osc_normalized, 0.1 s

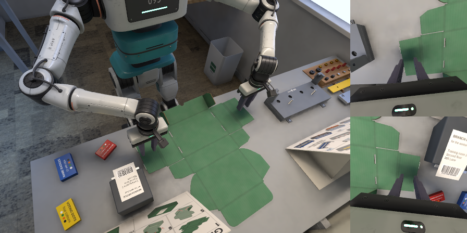R 481 -202 46, 0 -6 -100, 0 -100 6, 36. L 484 291 45, -1 6 -100, -1 -100 -6, 36. Base. Camera 777 -290 749, -46 31 -83, 49 87 6

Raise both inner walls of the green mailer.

[-0.001, -0.054, -0.036, 0.080, -0.005, 0.001, 0.44, 0.002, 0.053, -0.035, -0.080, -0.002, 0.000, 0.44, 0.000, 0.000, 0.000]
